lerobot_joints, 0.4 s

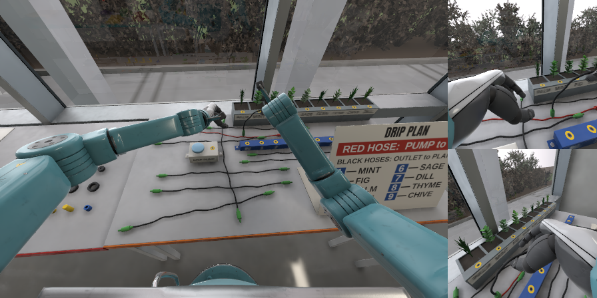R joints 47 12 -33 93 -12 -87 109, 660 -173 174, 63 30 -72, 41 -91 -2, 18, tips 15 24 124, 16 70 125, 6 44 75. L joints 75 22 -84 82 20 -43 107, 650 -3 133, 27 -57 -77, -96 -21 -18, 20, tips 15 -23 124, 15 -72 126, 6 -44 74. Torso joints 305. Base. Head 0 50. Camera 146 0 556, 64 0 -77, 0 -100 0
{"right_j1.pos": 46.9, "right_j2.pos": 11.7, "right_j3.pos": -32.6, "right_j4.pos": 93.1, "right_j5.pos": -11.8, "right_j6.pos": -86.6, "right_j7.pos": 108.8, "right_grip.pos": 19, "right_thumb_x.pos": 15.0, "right_thumb_y.pos": 23.6, "right_thumb_z.pos": 124.2, "right_index_x.pos": 15.6, "right_index_y.pos": 70.3, "right_index_z.pos": 125.2, "right_middle_x.pos": 5.8, "right_middle_y.pos": 43.6, "right_middle_z.pos": 74.6, "left_j1.pos": 74.7, "left_j2.pos": 21.6, "left_j3.pos": -84.4, "left_j4.pos": 81.7, "left_j5.pos": 19.7, "left_j6.pos": -42.8, "left_j7.pos": 107.2, "left_grip.pos": 20, "left_thumb_x.pos": 15.3, "left_thumb_y.pos": -23.1, "left_thumb_z.pos": 124.2, "left_index_x.pos": 15.2, "left_index_y.pos": -71.6, "left_index_z.pos": 126.2, "left_middle_x.pos": 6.5, "left_middle_y.pos": -43.6, "left_middle_z.pos": 74.4, "t1.pos": 304.9, "forward.pos": 0.0, "left.pos": 0.0, "turn_left.pos": 0.0, "pan.pos": 0.0, "tilt.pos": 49.9}

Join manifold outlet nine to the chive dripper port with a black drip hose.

{"right_j1.pos": 46.9, "right_j2.pos": 11.6, "right_j3.pos": -32.7, "right_j4.pos": 93.0, "right_j5.pos": -11.6, "right_j6.pos": -86.2, "right_j7.pos": 108.6, "right_grip.pos": 19, "right_thumb_x.pos": 15.1, "right_thumb_y.pos": 23.2, "right_thumb_z.pos": 124.4, "right_index_x.pos": 15.1, "right_index_y.pos": 70.2, "right_index_z.pos": 125.2, "right_middle_x.pos": 5.7, "right_middle_y.pos": 43.8, "right_middle_z.pos": 74.8, "left_j1.pos": 72.9, "left_j2.pos": 21.1, "left_j3.pos": -83.7, "left_j4.pos": 79.0, "left_j5.pos": 20.3, "left_j6.pos": -40.5, "left_j7.pos": 107.7, "left_grip.pos": 20, "left_thumb_x.pos": 15.5, "left_thumb_y.pos": -23.3, "left_thumb_z.pos": 124.1, "left_index_x.pos": 15.3, "left_index_y.pos": -72.4, "left_index_z.pos": 126.3, "left_middle_x.pos": 6.4, "left_middle_y.pos": -43.6, "left_middle_z.pos": 74.0, "t1.pos": 304.9, "forward.pos": 0.0, "left.pos": 0.1, "turn_left.pos": 0.0, "pan.pos": 0.0, "tilt.pos": 49.9}
